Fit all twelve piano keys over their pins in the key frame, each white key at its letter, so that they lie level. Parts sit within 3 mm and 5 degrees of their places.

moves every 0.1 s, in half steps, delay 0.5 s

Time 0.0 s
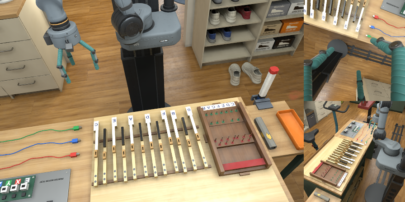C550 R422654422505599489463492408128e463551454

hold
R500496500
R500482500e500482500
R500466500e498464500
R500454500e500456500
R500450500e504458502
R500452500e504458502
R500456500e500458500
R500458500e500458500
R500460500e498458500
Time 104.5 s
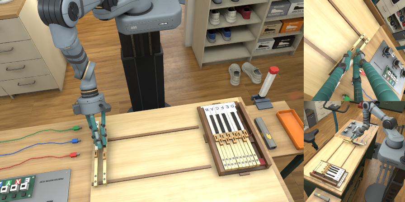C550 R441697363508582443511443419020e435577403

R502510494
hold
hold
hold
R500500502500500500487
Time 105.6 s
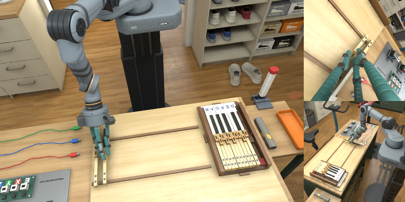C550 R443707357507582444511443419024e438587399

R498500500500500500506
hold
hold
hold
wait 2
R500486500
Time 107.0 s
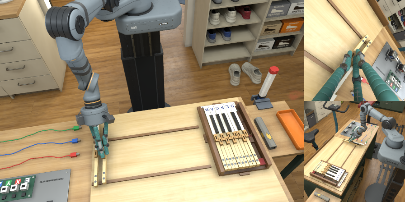C550 R443704357507582443511443419015e438584399

R609498509
R607500509
R607500509
R607500511498500500500
R609500511
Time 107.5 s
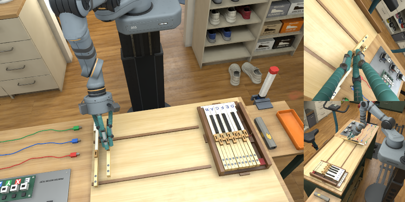C550 R454689358507582444511443419015e448569402

R609500509
R607500509498500500500
R607498509
R605498511
R607500511
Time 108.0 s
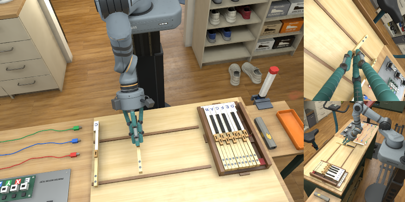C550 R483688361507582443511442419015e478569400

R607500511498498500500
R607500509
R607498509498500500500
R605498509498500500500
R607498511
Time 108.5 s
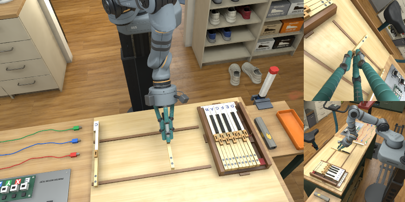C550 R512688364507581441511441420015e507570406

R607498509
R607498509498500500500
R605498509
R607498511496498500500
R605498509
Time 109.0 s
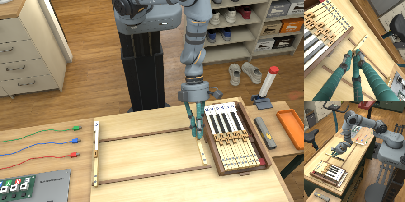C550 R541688367506580441512440421015e530571415

R597500508
R583502507
R567504507
R550508504498500500500
R532512501
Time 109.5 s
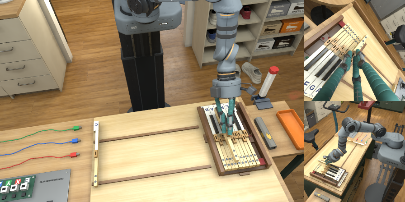C550 R570688370506580440512440421015e550573424

R518514503
R506508500
R502502500
hold
hold
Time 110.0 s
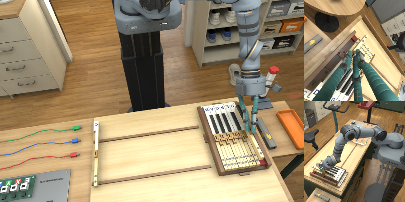C550 R591690372506579439512439422015e562579430

R500500500
R498502500500498498500
R498502498502498494500
R498506498
R498508498
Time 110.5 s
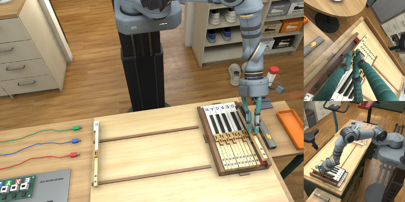C550 R593692372506579439512439422015e564582431

R502510500
R502512500
R500512502
R498512500
R500510500
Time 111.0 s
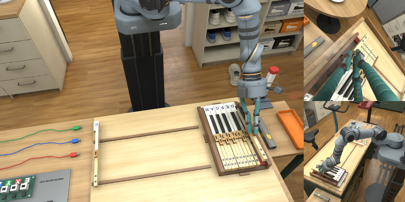C550 R593693372509579440512439422015e562582430

R500510500
R500510500
R500512500
R500512500
R500510500
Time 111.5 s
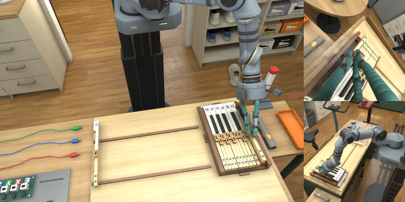C550 R593696372509579439511439422015e563584430

hold
hold
hold
R498500500500500500510
R500500500500500500504
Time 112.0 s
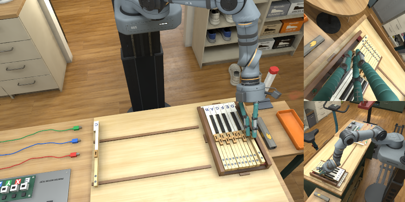C550 R593699372509579439511439422015e564587429

hold
R500500502
hold
hold
hold
R494484500
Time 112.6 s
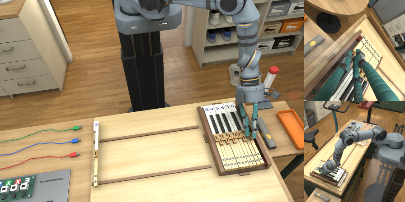C550 R593699372509579439512439422019e564588429

R484470501
R460472499
R438482499502500500500
R415492495
R403498496
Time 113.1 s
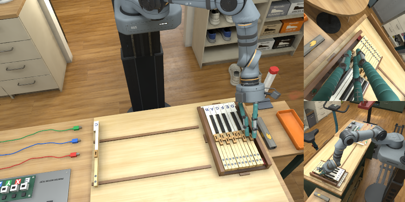C550 R593699372509579439512439422019e564588429

R395500497
R397500496
R397502496502500502500
R397502496
R397502496
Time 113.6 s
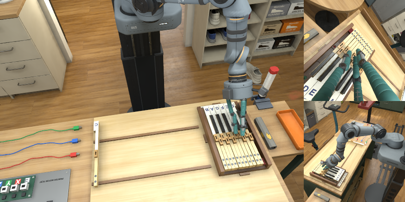C550 R577694372509579440511439421019e556580426

R397502496502502500500
R397500496
R397500496
R397502496
R395502495502500502500
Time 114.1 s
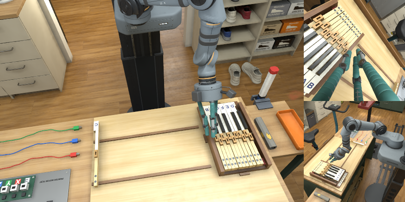C550 R549693371509580440512440421019e539576419

R397500496
R397500496
R397500496
R395502497502500500500
R395502497
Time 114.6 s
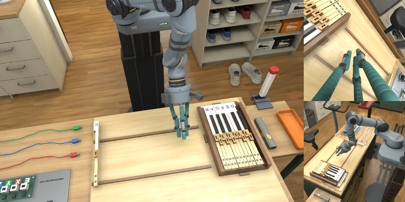C550 R521694369509580441511440421019e520576410

R395500497
R397500496
R397500494
R395500495502500500500
R395500497
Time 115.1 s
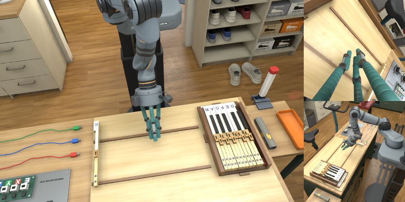C550 R493694368508581442512441420019e495576402

R395500497
R399500496
R404500498
R411500497
R426504498502500502500
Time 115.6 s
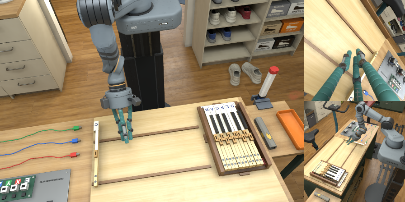C550 R465694366508582443512442419019e463576399

R442508499
R462512497
R478514498
R490508501500502500500
R498502500
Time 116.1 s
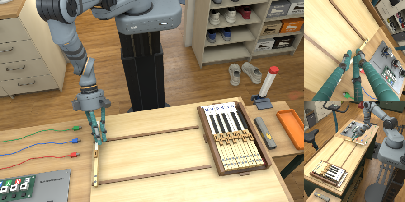C550 R438694366508582443512443419019e431575406

hold
hold
hold
R507516489500500500505
R512532479500500502500
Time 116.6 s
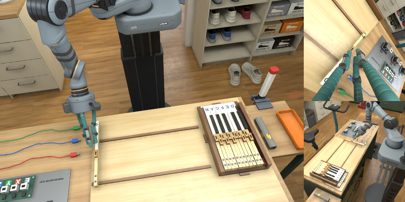C550 R432697365508582444511443419019e425577408

R510538475
R504534480
R501526486
R501520490
R502512494
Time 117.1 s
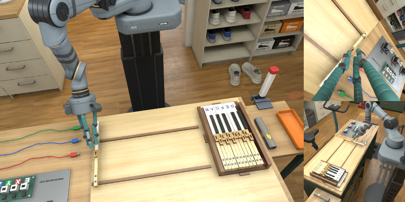C550 R433699364508582444512443419024e426578407

hold
hold
hold
R500500500500500500488
hold
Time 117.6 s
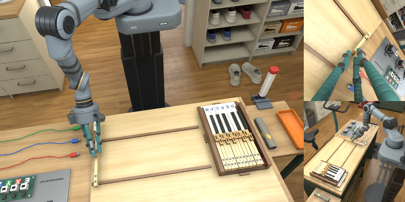C550 R434707359507582444512443419024e429587403

hold
hold
hold
hold
hold
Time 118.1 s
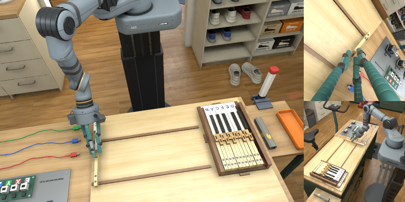C550 R434707359507582444512443419023e429587403

R500498500500500500506
hold
hold
hold
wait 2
R498486500
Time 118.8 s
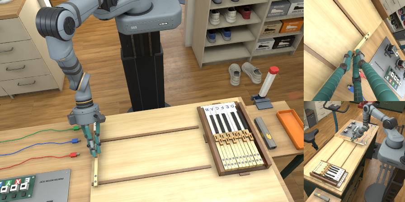C550 R434707359507582444512443418015e429587402

R498470500
R500452500
R506440502
R528434504
R555438506
R583460505
R601484508500500498500
R609498509
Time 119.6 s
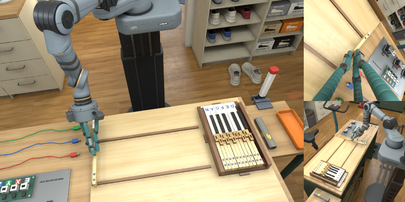C550 R434701359507582444512443418015e429581404

R609500509
R607500511500500498500e608504493
R607500513498500498500
R607500513
R609500511
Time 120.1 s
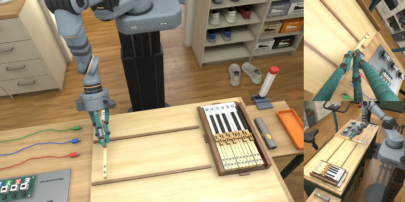C550 R450688361507582444512443419015e444568404

R609500509500498498500
R607500509
R607500511
R607500511
R607498511498500498500
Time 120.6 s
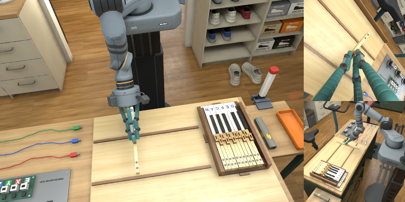C550 R479688364508582443511442419015e474569401

R607498511
R607500513
R609500511
R607498509498500498500
R605498509
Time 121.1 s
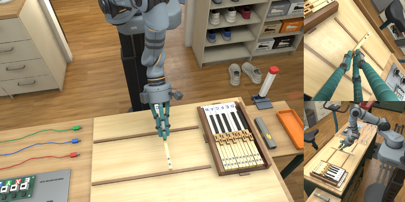C550 R508688367509581443511442419015e503569407

R605498511
R605498511
R607498511498498498500
R607500511
R605498511498500498500
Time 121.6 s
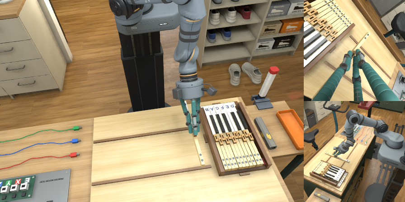C550 R538688371510581442510441420015e526570416

R605498511
R597500510
R585500509498498498500
R567504507
R550510504
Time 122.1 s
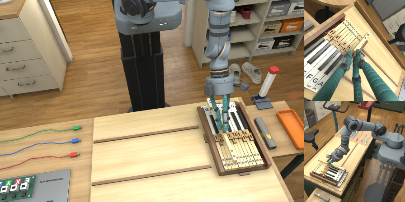C550 R566688374511580441510440420015e545572425

R532512501
R518514501
hold
R500502500
R500498500500500498500
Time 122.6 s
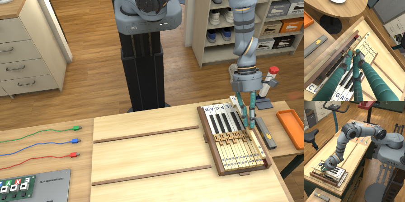C550 R591689377511580441510440421015e560576432

hold
hold
hold
R500502500498502504500
R500504498498502506500
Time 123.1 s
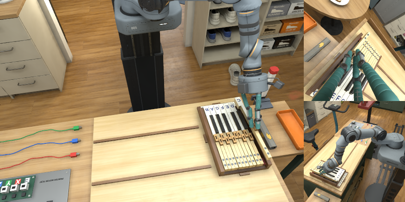C550 R595691377512580441509440421015e563580433

R502508500500500506500
R502510500
R500510500500500500500
R498510500
R500510500
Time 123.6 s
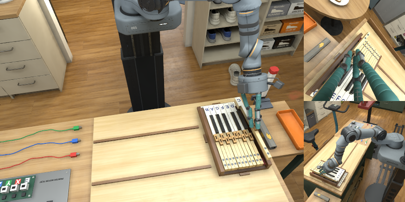C550 R595691377511579440509439421015e563580433

R500512500
R500512500
R500512500
R500510500
R500510500
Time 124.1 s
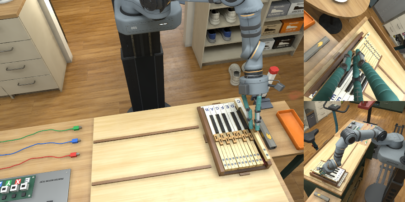C550 R596694377509580440510440421015e565583433

R500510500
R500510500
R500506500
hold
hold
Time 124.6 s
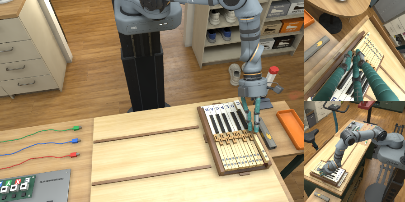C550 R596697377509580440510440421015e565586433

R500500500500500500510
R500500500500500500504
hold
hold
hold
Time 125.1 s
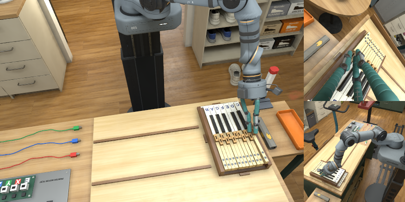C550 R596699377509580440510440421015e566587432

hold
R500480502500500500540
R498458504
R493442511
R486436519
R478434530
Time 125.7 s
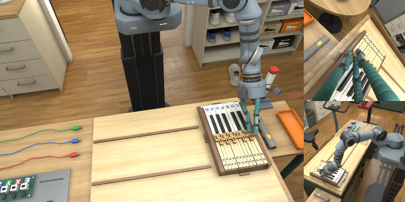C550 R596699377509580440510440421020e566587432

R471436542
R471444542
R475454538
R478464530
R484474521
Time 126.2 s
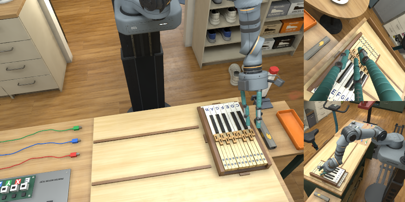C550 R594688380510580440511440421039e563576435

R491486511
hold
R500500500
hold
hold
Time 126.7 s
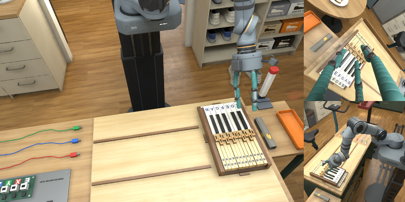C550 R587674390510580440511440421059e558561442

hold
hold
hold
hold
hold
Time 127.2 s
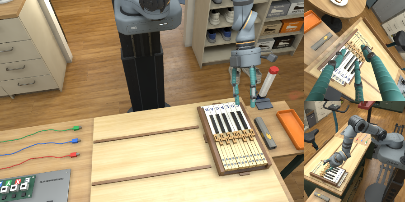C550 R586672391509580440511440421059e557559443

hold
hold
hold
hold
hold
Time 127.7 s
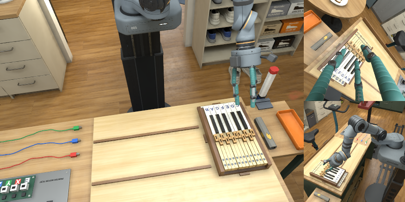C550 R586672391509580440510440421059e557559443

hold
hold
hold
hold
hold
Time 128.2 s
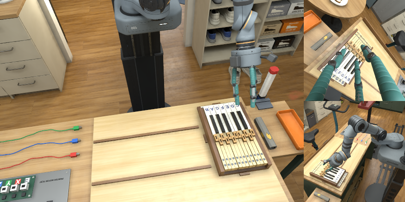C550 R586672391509580440510440421059e557559443

done
